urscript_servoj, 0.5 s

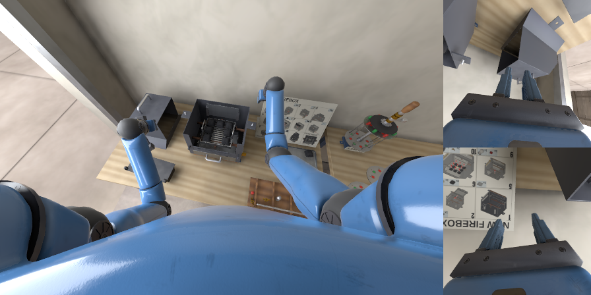R joints 5 34 78 -4 -81 -5, 734 -294 280, 51 -12 -85, 5 99 -11, 60. L joints 13 7 125 2 -91 -2, 555 316 316, 63 11 -77, -17 99 0, 26. Torso joints 718. Base. Camera 95 -4 905, 48 -3 -88, -6 -100 0
servoj([0.0938, 0.5982, 1.3669, -0.0769, -1.4188, -0.0810]) # right
rq_move(93) # right
servoj([0.2239, 0.1165, 2.1755, 0.0338, -1.5951, -0.0383]) # left
rq_move(186) # left
set_torso([0.718])
set_base([0.000, 0.000, 0.0000])

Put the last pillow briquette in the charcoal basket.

servoj([0.3398, 0.5651, 1.2947, 0.0177, -1.3506, -0.3453]) # right
set_base([0.000, 0.000, -0.0001])
